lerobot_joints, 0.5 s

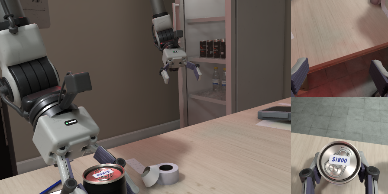R joints 104 46 89 -4 40 -12, 577 -644 102, 65 -44 -62, -56 -83 0, 51. L joints 103 -5 91 111 -51 14, 614 47 133, 34 -75 -57, -91 -41 -1, 96. Torso joints 773. Camera 706 -997 311, -20 96 -21, 98 19 -6
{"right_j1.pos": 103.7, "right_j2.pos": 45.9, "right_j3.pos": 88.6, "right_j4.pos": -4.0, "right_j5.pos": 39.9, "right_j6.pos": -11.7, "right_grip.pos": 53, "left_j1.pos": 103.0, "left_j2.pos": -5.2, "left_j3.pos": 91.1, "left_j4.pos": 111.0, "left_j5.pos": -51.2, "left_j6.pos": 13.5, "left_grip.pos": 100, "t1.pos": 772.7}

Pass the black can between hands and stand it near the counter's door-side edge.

{"right_j1.pos": 103.8, "right_j2.pos": 46.1, "right_j3.pos": 88.6, "right_j4.pos": -4.0, "right_j5.pos": 39.7, "right_j6.pos": -11.9, "right_grip.pos": 100, "left_j1.pos": 103.0, "left_j2.pos": -5.2, "left_j3.pos": 91.1, "left_j4.pos": 111.0, "left_j5.pos": -51.2, "left_j6.pos": 13.5, "left_grip.pos": 100, "t1.pos": 772.8}
